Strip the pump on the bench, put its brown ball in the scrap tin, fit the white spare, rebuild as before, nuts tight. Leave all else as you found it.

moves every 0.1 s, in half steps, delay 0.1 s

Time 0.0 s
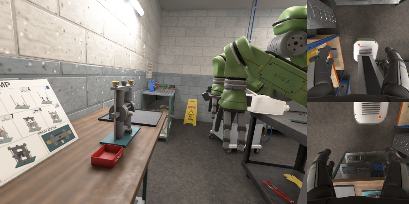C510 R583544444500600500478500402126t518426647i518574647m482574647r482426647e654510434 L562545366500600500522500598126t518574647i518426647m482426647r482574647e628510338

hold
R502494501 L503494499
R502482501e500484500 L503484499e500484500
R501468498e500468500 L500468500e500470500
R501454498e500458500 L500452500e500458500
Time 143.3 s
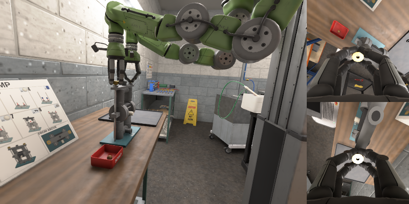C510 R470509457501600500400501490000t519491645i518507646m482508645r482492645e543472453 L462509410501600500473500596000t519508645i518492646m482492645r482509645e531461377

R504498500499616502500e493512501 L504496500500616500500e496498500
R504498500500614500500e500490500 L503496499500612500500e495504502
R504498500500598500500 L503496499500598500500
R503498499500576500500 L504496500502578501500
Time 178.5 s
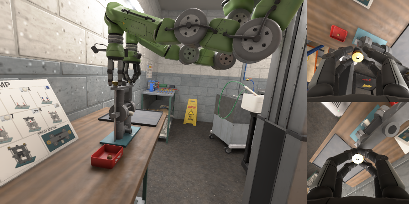C510 R471510457500600500420500440000t519491646i518506645m482510646r482492645e543473454 L462510410500600500471500596021t519518647i518481647m482480646r482518646e530464378

L504498500500388500500
L503498499500386500500
L503496499500400500500e494508504
Rt500503499i500495498m500493497r500505498 L503496499500420500500
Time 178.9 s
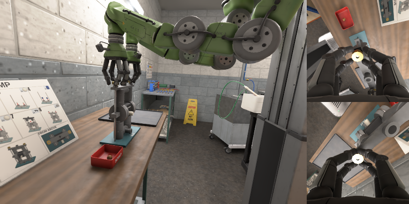C510 R471510457500600500420500440000t519492645i518506645m482510646r482492645e543473454 L462510410500600500411500546021t519518647i518481647m482481646r482519646e529469378

Ri500494498 L503498499500450500500
Rr500506498
Rt499504499i500493497m500492497
Rt499504498r500507497
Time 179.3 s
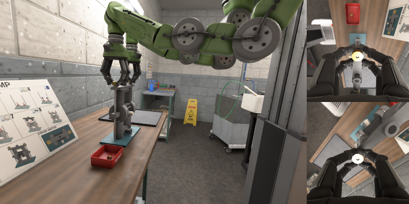C510 R471510457500600500420500440000t519492645i518506645m482509645r482492645e544473454 L462510410500600500402500518021t519518647i518481647m482481646r482519646e529470378

Rt499502499i500495498m500494498r500505498 Lt500498500i500502500m500501500r500499500
Ri500496498r500504498 L503498499500502500500t500494500i500505500m500505500r500495500
Rt499501499i500497498m500496498r500503499 L503498499500504500500
Rt499500500i500498499m500497499r500502500 L505498498500510500500t500494500i500505500m500505500r500495500
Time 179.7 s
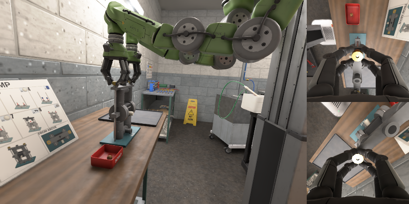C510 R471510457500600500420500440000t519492645i518506645m482509646r482492645e544473454 L462510410500600500402500519014t519515647i518484647m482483647r482516646e529470378

Rt499502499i500496498m500495498r500504499 L505498498500516500500i500505500m500505500r500495500
Rt500504498i500493497m500491496r500507497 L503498499500532500500t500498499i500503499m500503499r500497499
Rt500506498i500491496m500489496r500509496 L503500499500552500500t500494497i500508497m500508497r500493497
Rt499503499i500495498m500493497r500505498 L503498499500556500500t500494497i500509496m500508496r500492496
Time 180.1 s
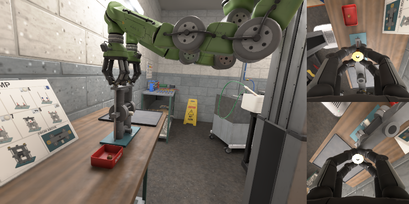C510 R471510457500600500420500440000t519492645i518506645m482509645r482492645e544473454 L462510410500600500407500536006t519510646i518488646m482488646r482512646e529469378

Rt499503499i500494497m500493497r500506497 L503498499499548502500i500508497m500507497
L503496499499542502500t499496499i500508497m500506498r500492498
L503496499500540500500t499496498i500509496m500507497r500492497
Rr500506498 L503496499500532500500t499495498i500511496m500508497r500491497
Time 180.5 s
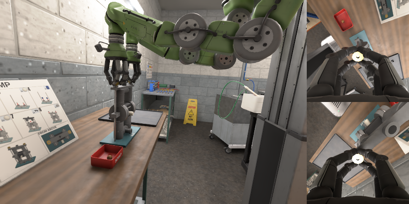C510 R471510457500600500420500440000t519492645i518506645m482509646r482492645e544473454 L462510410500600500424500565000t520506645i518490646m482493645r482509645e530467378

L503496499502522501500
L501496498502516501500i500510496m500506497
L501496498500514500500t498499500i500508497m500504499r500493498
L503498499500496500500t498498500
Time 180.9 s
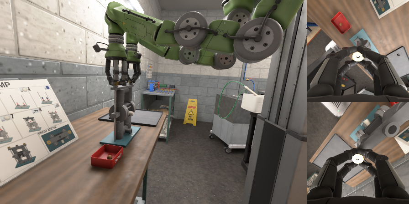C510 R471510457500600500420500440000t519492645i518506645m482509645r482492645e544473454 L463510410500600500436500577000t520504644i518491646m482494644r482509645e530466378

Lm500505498
L503500499500494500500r500493497
hold
hold
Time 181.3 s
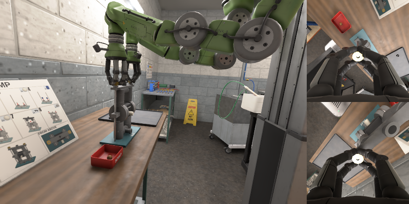C510 R471510457500600500420500440000t519492645i518506645m482509645r482492645e544473454 L463510410500600500433500574000t520505645i518491646m482493645r482508646e530466378

Rt499500499i500497498m500496498r500503498 Lt499501500i500506498m500503499r500495498
Rt499487502i500511502m500509501r500489502 Lt499515502i500492501m500489502r500509501
Rt499472502i500529502m500526501r500472502 Lt499529502i500474501m500471502r500527501
Rt500469501i500536502m500532501r500466502e500490500 Lt499533502i500467501m500465501r500533501e496502500
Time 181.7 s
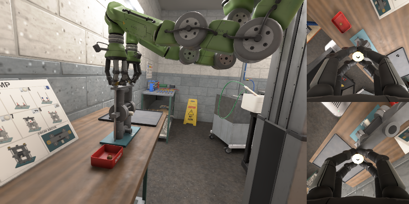C510 R471510457500600500420500440021t518479647i518516647m482518646r482482647e544473454 L463510410500600500433500574020t519519647i518483647m482483647r482517646e530466378

Rt500478500i500528500m500525500r500474500 L503498499t499524500i500473500r500527500
R503496499i500514499 L503496499t499512499i500486499r500514499
R504486500 L503486497
R505472504r500499500 L504472491i500499500r500501500
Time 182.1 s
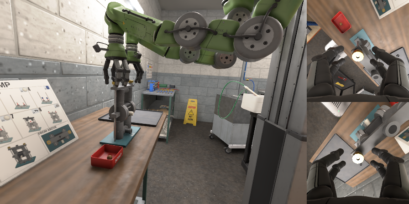C510 R471510457500600500420500440069t518458647i518542647m482542647r482458647e544472454 L462510410500600500433500574069t518542647i518458647m482458647r482542646e530466378

R510470522 L503468473
R518476543 L501476452
R523488565 L501490430
R528500580 L501502415
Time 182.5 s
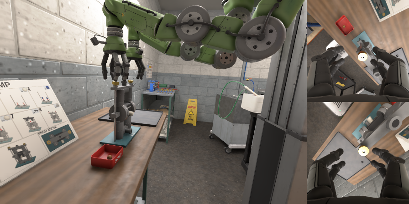C510 R473504463500600499420500440070t518457647i518543647m482543646r482457647e545468456 L462504404500600500433500574070t518543647i518457647m482457646r482543646e531463375

R529506587 L500506408
R530508586 L498506407
R528508585 L499508410
R528508580 L499508414497500501500
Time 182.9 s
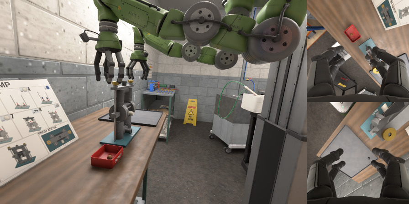C510 R478506481500600499420500440070t518457647i518543646m482543646r482457647e549468462 L462506385500600501433500574070t518543647i518457647m482457646r482543646e533464367

R522504563 L500506432
R516502542 L501504452
R510500522502500501500 L502500475
hold
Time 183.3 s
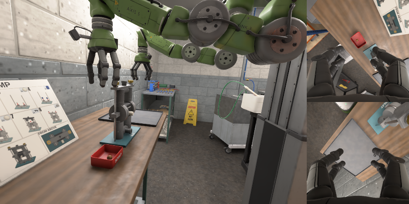C510 R482507494500600499420500440070t518457647i518543646m482543646r482457647e551469468 L461507372500600500433500574070t518543647i518457647m482457646r482543646e535466361

hold
hold
hold
hold
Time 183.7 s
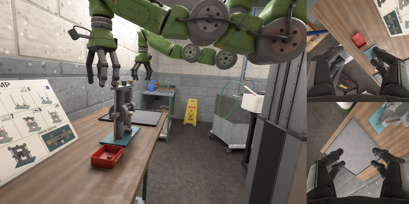C510 R482507494500600500420500440070t518457647i518543646m482543646r482457647e551469468 L461507372500600500433500574070t518543647i518457647m482457646r482543646e535465361

hold
hold
hold
hold
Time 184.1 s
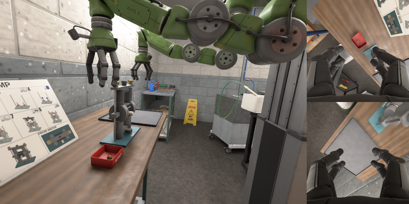C510 R482507494500600500420500440070t518457647i518543646m482543646r482457647e551469468 L461507372500600500433500574070t518543647i518457647m482457646r482543646e535465361

hold
hold
hold
hold
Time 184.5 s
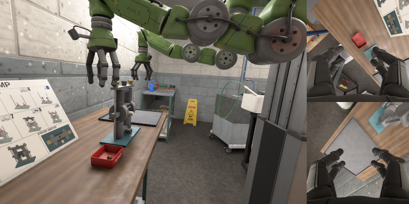C510 R482507494500600500420500440070t518457647i518543646m482543646r482457647e551469468 L461507372500600500433500574070t518543647i518457647m482457646r482543646e535465361

hold
hold
hold
hold
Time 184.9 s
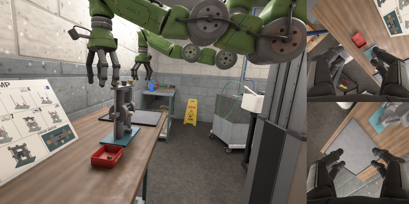C510 R482507494500600500420500440070t518457647i518543646m482543646r482457647e551469468 L461507372500600500433500574070t518543647i518457647m482457646r482543646e535465361

done
